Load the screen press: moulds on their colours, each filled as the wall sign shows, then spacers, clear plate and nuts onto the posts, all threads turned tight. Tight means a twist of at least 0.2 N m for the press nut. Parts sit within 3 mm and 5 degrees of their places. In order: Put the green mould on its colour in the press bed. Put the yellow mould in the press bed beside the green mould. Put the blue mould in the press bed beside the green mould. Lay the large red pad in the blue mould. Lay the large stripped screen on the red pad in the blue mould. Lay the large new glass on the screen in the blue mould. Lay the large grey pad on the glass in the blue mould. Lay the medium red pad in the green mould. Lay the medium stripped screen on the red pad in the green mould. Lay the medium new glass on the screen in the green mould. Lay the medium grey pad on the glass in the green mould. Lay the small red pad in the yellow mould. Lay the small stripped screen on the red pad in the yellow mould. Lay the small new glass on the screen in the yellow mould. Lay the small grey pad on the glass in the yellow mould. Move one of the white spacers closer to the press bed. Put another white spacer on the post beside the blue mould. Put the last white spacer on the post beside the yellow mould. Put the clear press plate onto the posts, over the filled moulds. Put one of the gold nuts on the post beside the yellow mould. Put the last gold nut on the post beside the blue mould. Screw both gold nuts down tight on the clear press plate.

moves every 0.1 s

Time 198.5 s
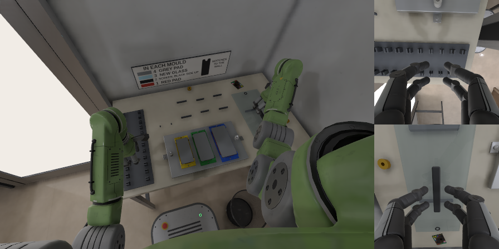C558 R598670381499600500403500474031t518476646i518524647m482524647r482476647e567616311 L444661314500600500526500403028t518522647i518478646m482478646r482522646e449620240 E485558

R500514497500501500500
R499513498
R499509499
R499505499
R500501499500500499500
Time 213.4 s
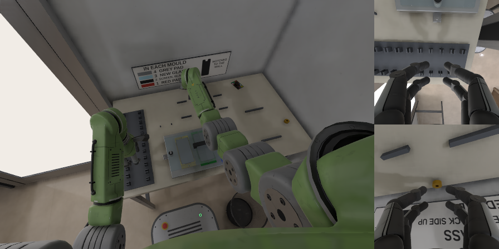C558 R504673429499579562400499500036t518473647i518526646m482527647r482473647e527618316 L444661314500600500526500403028t518522647i518478646m482478646r482522646e449621240 E485558

R500502501
R499505504
R499508508
R499510510
R499511510
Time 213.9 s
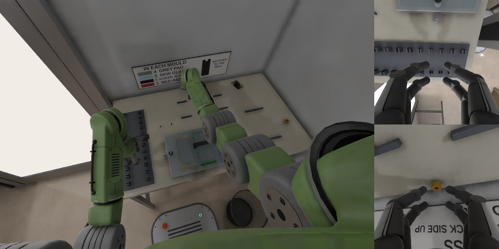C558 R504678433500579562400500500036t518473647i518526646m482527647r482473647e526614321 L444661314500600500526500403028t518522647i518478646m482478646r482522646e449621240 E485558

R500510508
R500507505
R500504502
hold
hold
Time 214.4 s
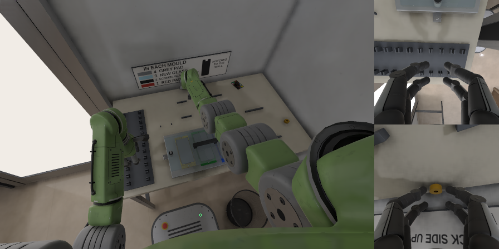C558 R504681436499579562400500500036t518473647i518526646m482526646r482473647e525608326 L444661314500600500526500403028t518522647i518478646m482478646r482522646e449621240 E485558

hold
Rt500503500i500498500m500498500r500503500
Rt500509500i500492500m500492500r500508500
Rt500504500i500498500m500497500r500503500
Rt500507498i500492498m500491498r500509498
Rt500511496i500485495m500484495r500516495
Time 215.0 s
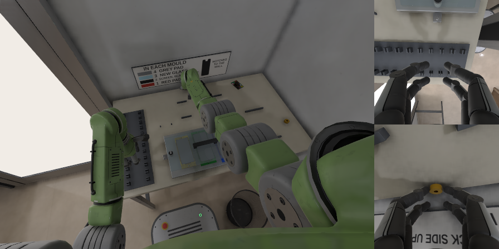C558 R504681436500579562400500500025t518480647i518521646m482521646r482479646e525608326 L444661314500600500526500403028t518522647i518478646m482478646r482522646e449621240 E485558

Rt500512495i500483494m500483494r500517494
Rt500508497i500489497m500492497r500508497
Rt500505499i500494499m500503502r500497502
hold
hold
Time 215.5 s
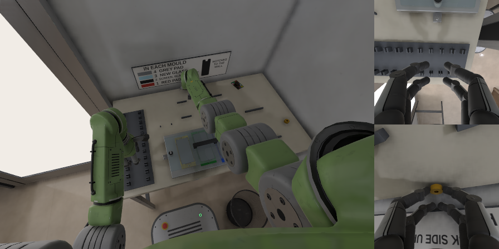C558 R504681436499579562400500500020t518482646i518518646m482510644r482490644e525608326 L444661314500600500526500403028t518522647i518478646m482478646r482522646e449621240 E485558

Rr500499500
L500499499
R501494498e499493502 L500495499e500496501
R501487498e499485502 L500488499e500488501
R501478499e499478502 L501479499e500480501
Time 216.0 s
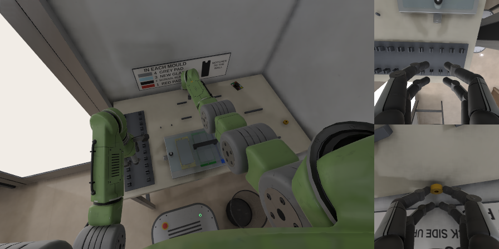C558 R504681435499579562400500500020t518482646i518518646m482512644r482489644e525609326 L444661314500600500526500403028t518522647i518478646m482478646r482522646e449622240 E485558

R500472498e500478500 L501474498e500476502
R500469498e500479498 L500471498e500474502
R501473497e500477500 L500474499e500475502
R501475498e499475501 L500476499e500477502
R501477498e499475502 L500477499e500478502
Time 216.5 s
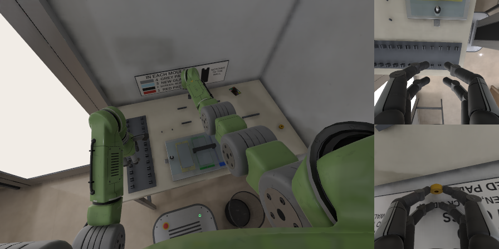C558 R504679435499579562400500500020t518482646i518518646m482512644r482489644e525610325 L445659314500600500526500403028t518522647i518478646m482478646r482522646e449621240 E485558

R500480499e498473504 L500481499e500480501
R500488499e498476505 L500489499e500487501
R500495498e498487504 Le500495501
hold
hold
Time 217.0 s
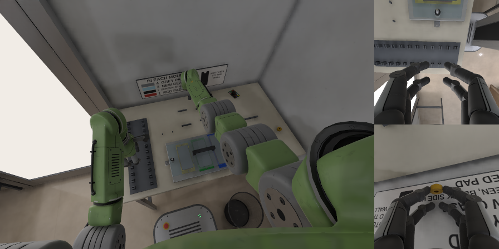C558 R504681435499579562400500500020t518482646i518518646m482512644r482489644e525607326 L444661314500600500526500403028t518522647i518478646m482478646r482522646e449621240 E485558

hold
hold
R499496491500499499500
R497494480500497499500
R493495463500495500500i500492498m500499500
R490494450500494500500t500506498i500490497m500497499r500502499
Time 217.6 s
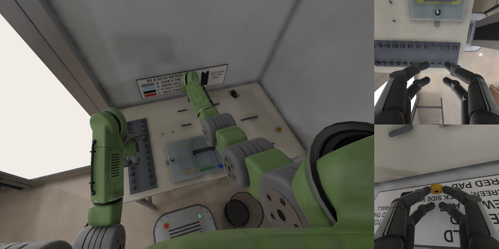C558 R502680428497579561400500496020t518482646i518518646m482512644r482489644e527618316 L445661314500600500526500403028t518522647i518478646m482478646r482522646e449621239 E485558

R489496441499492500500t500508497i500488496m500496498r500504498
R488497439499492500500t500509497i500487495m500495498r500506498
R487500438499492500500t500511496i500485494m500494497r500506498
R487502438500491500500t500512496i500484494m500494498r500506498 L500500500
R487503439500491500500m500495498
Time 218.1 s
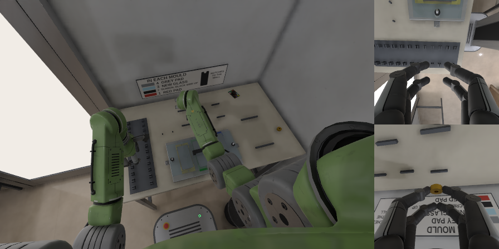C558 R495679396489579560402500481019t518482646i518517646m482507642r482494642e533635288 L444661314500600500526500403028t518522647i518478646m482478646r482522646e449621241 E485558

R487503439499492500500r500504498
R487503439499492500500
R488503438500491500500
R487504438500491500500
R487505438500491501500
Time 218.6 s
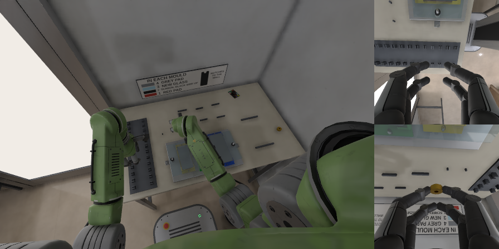C558 R488681364480580557406501466019t518482646i518517646m482507642r482494642e542640264 L444661314500600500526500403028t518522647i518478646m482478646r482522646e449621241 E485558

R487506439500492501500
R487507440500492500500
R488508442501492500500
R489509446501492501500
R492509458500493501500
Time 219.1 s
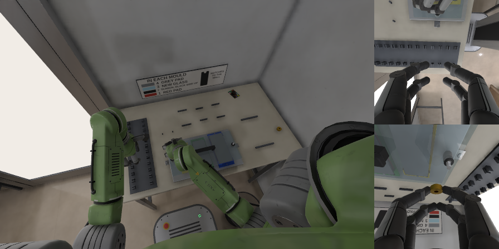C558 R482684334472579555412501453019t518483646i518517646m482507642r482494642e557639248 L444661315500600500526500403028t518522647i518478646m482478646r482522646e449621241 E485558

R495507474
R497504487500498500500
Rt500507497i499489496m500501500r500499500
Rt500504498i499494498m500506502r500494502
R500500500m500505502
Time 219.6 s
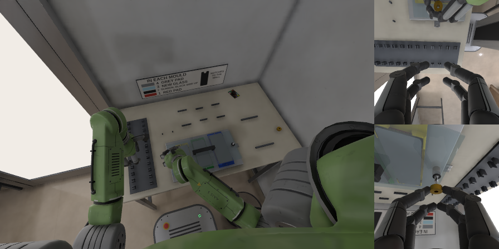C558 R480686327470579554413501450020t518482646i518518646m482508643r482492642e561638247 L444661315500600500526500403028t518522647i518478646m482478646r482522646e449621241 E485558

hold
hold
hold
R500501499
R500503499
R500504499
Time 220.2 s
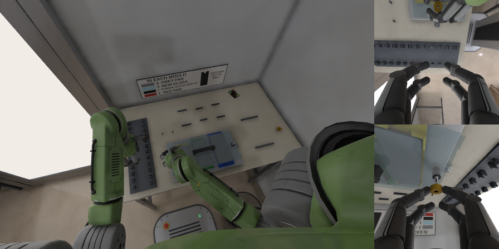C558 R480687327470579554413501450020t518482646i518518646m482511644r482488644e561639247 L444661315500600500526500403028t518522647i518478646m482478646r482522646e449621241 E485558

R500505500
R500505499
R500505499
R500504499
R500504499
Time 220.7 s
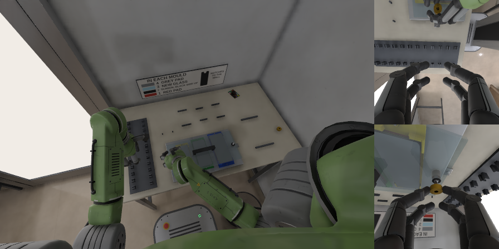C558 R480690327470579554414501450020t518482646i518518646m482511644r482488644e561639247 L444661315500600500526500403028t518522647i518478646m482478646r482522646e449621241 E485558

R500504499
R500504499t500504499i499495499
Rt500501500i500498500
Rt500499500i500501500
R501500499t500499500m500502500r500498500
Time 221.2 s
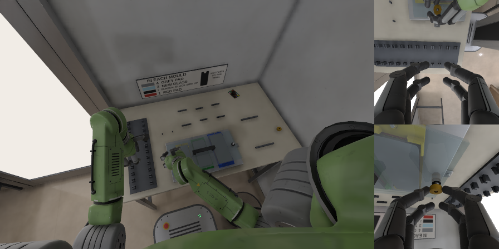C558 R480691327470579554413501450022t518480647i518519646m482512644r482488644e561639247 L444661315500600500526500403028t518522647i518478646m482478646r482522646e449621241 E485558

Rt500499499i500502499m500503500r500497500
Rt500498500i500503500m500503500r500497500
Rt500496500i500505500m500507501r500493501
Ri500504501m500509502r500492502
Rm500508502r500492502
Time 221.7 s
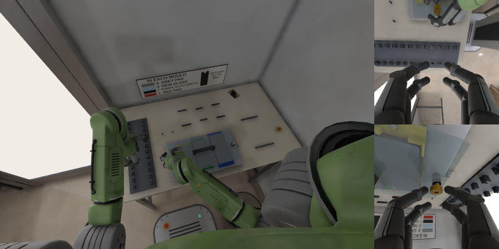C558 R480691327470579554413501450031t518476646i518524646m482520646r482480645e561639247 L444661315500600500526500403028t518522647i518478646m482478646r482522646e449621241 E485558

Rt500499500m500506501
Ri500501500r500496501
hold
hold
R501496500
R503491503499502501500t500498500i500502500m500502500r500498500
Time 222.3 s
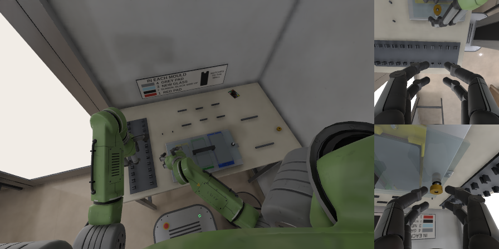C558 R480691327470579554414501450033t518476646i518525646m482524646r482475646e561639247 L444661315500600500526500403028t518522647i518478646m482478646r482522646e449621241 E485558

R513485509497505501500
R525481516495508501500
R539483520493512501500
R549487522492514502500
R554491521493515501500
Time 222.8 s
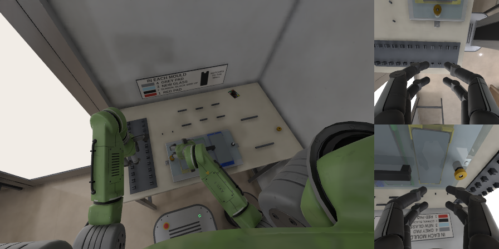C558 R496683336476583550407494465037t518474646i518526646m482526646r482474646e557638243 L444661315500600500526500403028t518522647i518478646m482478646r482522646e449621241 E485558

R556494520493516501500
R557496519493516501500
R558497518494516500500
R558498517494516499500
R558500517494517500500
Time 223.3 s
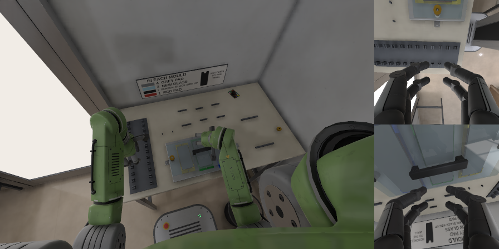C558 R526681346487588545401489493037t518474646i518526646m482526646r482474646e548637243 L444661315500600500526500403028t518522647i518478646m482478646r482522646e449621241 E485558

R558500517494517500500
R558501517494517499500
R559501516495517499500
R559502516496517499500
R558502516496517498500
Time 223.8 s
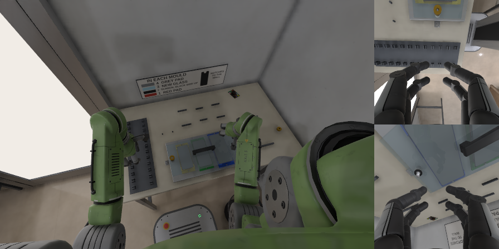C558 R557682354498592538404488524037t518474646i518526646m482526646r482473646e544638256 L444661315500600500526500403028t518522647i518478646m482478646r482522646e449621241 E485558

R558502516496517498500
R558503515496517498500
R559504515496517498500
R558504514497517498500
R558504514498518497500
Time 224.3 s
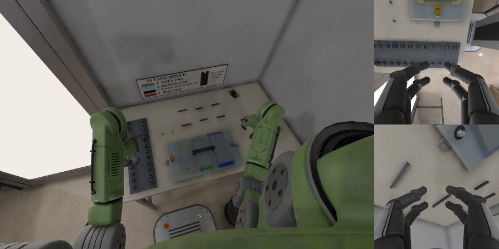C558 R588684363510595531415492552037t518474646i518526646m482526646r482473646e551637274 L444661315500600500526500403028t518522647i518478646m482478646r482522646e449621241 E485558

R557505514498518497500
R557506515498517497500
R557507515499517497500
R557508515499517497500
R555510513499517496500
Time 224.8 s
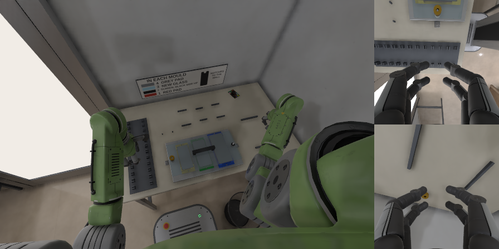C558 R618688370522595522435497576037t518474646i518526646m482526646r482473646e564632291 L444661314500600500526500403028t518522647i518478646m482478646r482522646e449621241 E485558

R549512512500515496500
R535511509501511497500
R521508505501507498500
R509504501500504498500
hold
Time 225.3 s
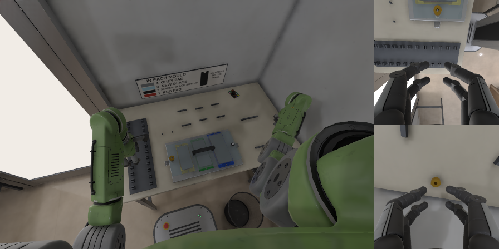C558 R635693374529594517450500586037t518474646i518526646m482526646r482473646e573626300 L444661314500600500526500403028t518522647i518478646m482478646r482522646e448621240 E485558

hold
hold
hold
R499500500
hold
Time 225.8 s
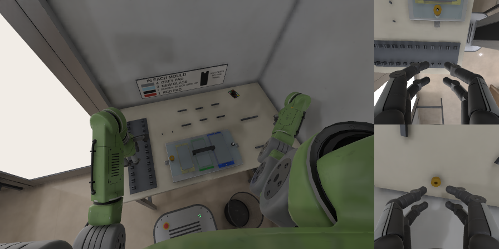C558 R635693374530594517450500586037t518474646i518526646m482526646r482473646e573626300 L444661314500600500526500403028t518522647i518478646m482478646r482522646e449621240 E485558

R500502499
R501505499
R502511499
R503514499
R504515500
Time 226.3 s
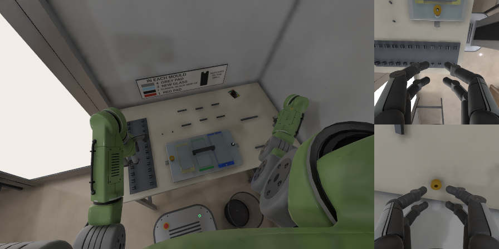C558 R636698375530594517450500586037t518474646i518526646m482526646r482473646e574625302 L444661314500600500526500403028t518522647i518478646m482478646r482522646e449621241 E485558

R504513501
R502509500
R501504500
R500501500
R499499499
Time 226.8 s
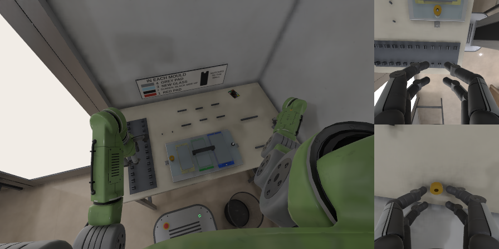C558 R638703375530594517450500586037t518474646i518526646m482526646r482473646e576624303 L444661314500600500526500403028t518522647i518478646m482478646r482522646e448621240 E485558

hold
Rt500502500i500498500m500498500r500502500
Rt500508500i500492500m500492500r500508500
Rt500504500i500497500m500497500r500503500
Rt500504499i500493498m500493498r500507498
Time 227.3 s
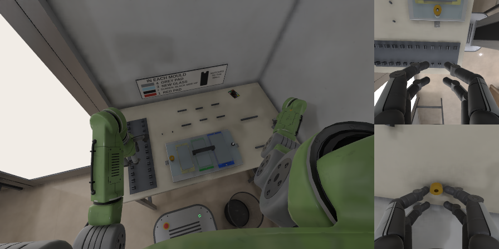C558 R638703375530594517450500586026t518479646i518522646m482522646r482478647e576624303 L444661314500600500526500403028t518522647i518478646m482478646r482522646e449621240 E485558

Rt500508497i500487496m500487496r500514496
Rt500512496i500482494m500482494r500518494
hold
Rt500512496i500485495m500491497r500508497
Ri500484495r500505499
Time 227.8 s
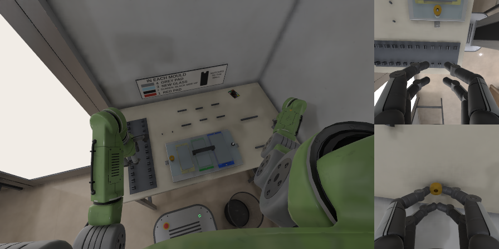C558 R638703375530594517450500586019t518482645i518517645m482506641r482493642e576624303 L444661314500600500526500403028t518522647i518478646m482478646r482522646e448621240 E485558

hold
Ri500483494r500505498
hold
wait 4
R499498499
hold
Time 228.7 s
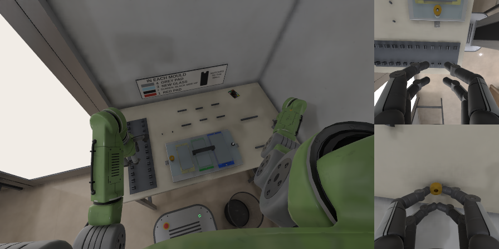C558 R638703375530594517450500586018t518482646i518517646m482506642r482494642e576624303 L444661314500600500526500403028t518522647i518478646m482478646r482522646e449621240 E485558

hold
R499496499
R498492498
R494484496500502500500
R487477494500505501500
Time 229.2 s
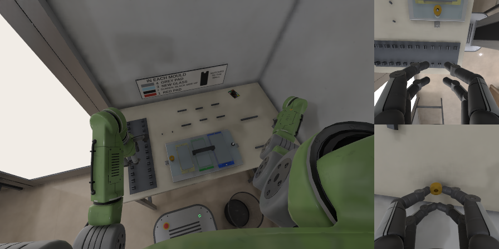C558 R637700375530594517451500587018t518482646i518517646m482506642r482494642e575625302 L444661314500600500526500403028t518522647i518478646m482478646r482522646e448621240 E485558

R473476488500509501500
R459479483500513501500
R450484479499515501500
R447488478499516501500
R445491477499517501500
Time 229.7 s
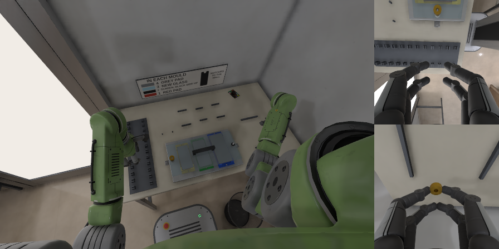C558 R616690366531594510471500596018t518482646i518517646m482506642r482494642e561633291 L444661314500600500526500403028t518522647i518478646m482478646r482522646e449621241 E485558

R445492477499517501500
R445493477499517500500
R445494477500517500500
R445494477500517500500
R445496477499517500500
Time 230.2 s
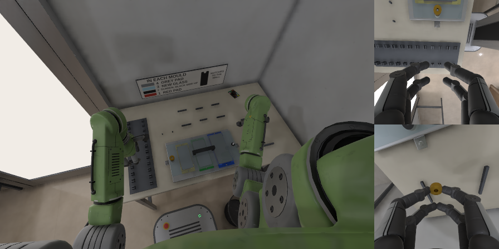C558 R588686355533594500501499600018t518482646i518517646m482506642r482494642e550637280 L444661314500600500526500403028t518522647i518478646m482478646r482522646e449621241 E485558

R447499478499517499500
R451501479499516499500
R463503484499512500500
R477503490500507500500
R489502495500504500500
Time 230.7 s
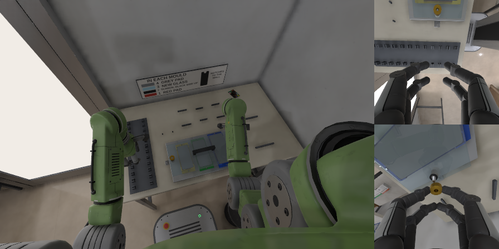C558 R566687346533594492524499597018t518482646i518517646m482506642r482494642e545638274 L444661315500600500526500403028t518522647i518478646m482478646r482522646e449621241 E485558

hold
hold
hold
hold
R499500499
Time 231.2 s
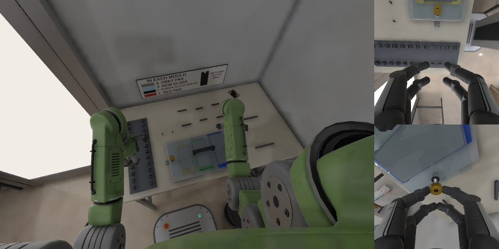C558 R565687345533594491526500597018t518482646i518517646m482506642r482494642e545638274 L444661314500600500526500403028t518522647i518478646m482478646r482522646e449621241 E485558

R500502499
R500503499
R500504499
R500504499
R500504499
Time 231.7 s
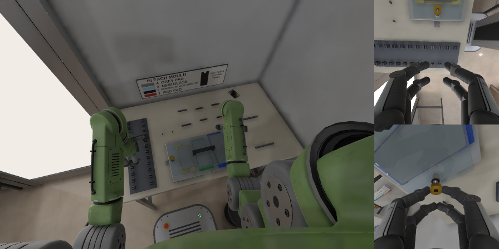C558 R565690345533594491526500597018t518482646i518517646m482506642r482494642e545638274 L444661314500600500526500403028t518522647i518478646m482478646r482522646e449621241 E485558

R500504500
R500504499
R500504499
R500504499
R500503499t500506498i500491497m500498499r500502499
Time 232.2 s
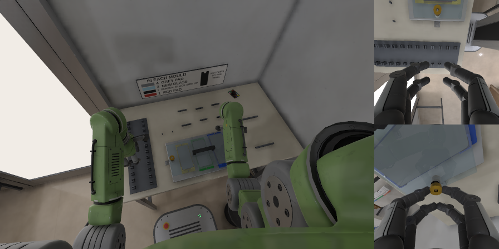C558 R565692345533594491526500597019t518482646i518517646m482506642r482494642e545639274 L444661315500600500526500403028t518522647i518478646m482478646r482522646e449621241 E485558

Rt500501500i500500501m500499500r500501500
Rt500499500i500501500m500501500r500499500
Rt500499500i500502500m500502500r500498500
Rt500498500i500502500m500502500r500498500
Rt500498500i500503500m500503500r500497500
Rt500495500i500505500m500511502r500489502
Ri500505500m500513503r500487503
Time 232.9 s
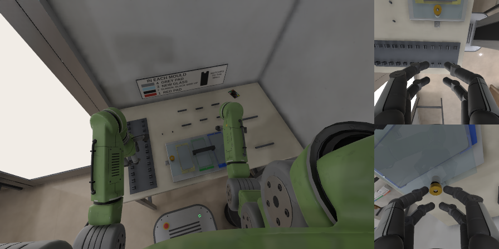C558 R565692345533594491526500597030t518476646i518522646m482514643r482486643e545639274 L444661314500600500526500403028t518522647i518478646m482478646r482522646e449621241 E485558

Rt500498500m500511503r500488503
Rm500507502r500492502
Rm500504501
Rm500503501
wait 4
R500500499
hold
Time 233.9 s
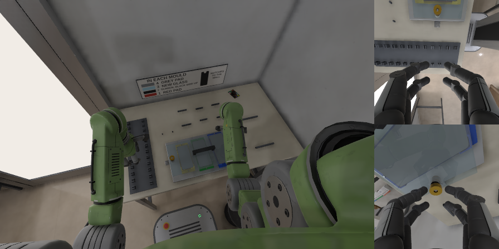C558 R565692345533594491526500597033t518475646i518525646m482525646r482476646e545639274 L444661314500600500526500403028t518522647i518478646m482478646r482522646e449621241 E485558

hold
hold
R500496499 L507502501500501500500t500504500i500497500m500496500r500504500
R500494499 L515505503500502500500
R500492499 L528514507500504500500
R500492499 L538523511500506500500
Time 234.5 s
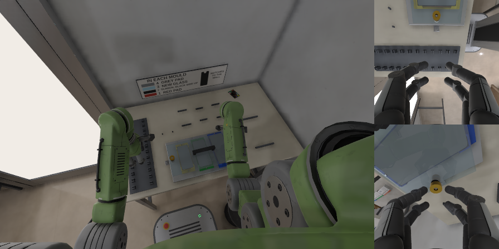C558 R566690345533594491526500597033t518475646i518525646m482525646r482476646e545639274 L451664316500600500523500403034t518525647i518475646m482475646r482525646e450623243 E485558

R500495500 L544530512500507500500
L545535512501507499500
L542537511501507499500
L537537510501507499500
L527529507501505499500e506507509
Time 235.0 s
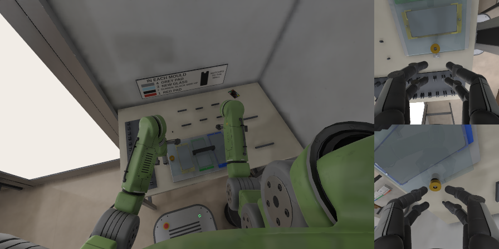C558 R565689345533594491526500597033t518475646i518525646m482525646r482476646e545638274 L473682323499600499510500401035t518526647i518475646m482475646r482525646e454632249 E485558

L516519503501503499500e504502505
L507509501
L501503499
hold
hold
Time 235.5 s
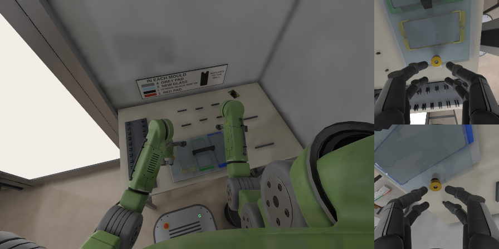C558 R565690345533594491526500597033t518475646i518525646m482525646r482476646e545638274 L477688324500600500508500400035t518526647i518475646m482475646r482525646e455633251 E485558

hold
R500499500498493501500 L500501499t500499500
R500500501495484502500 L500503499
R501500503491471504500 L500506499
R500501506487459506500 L499509499
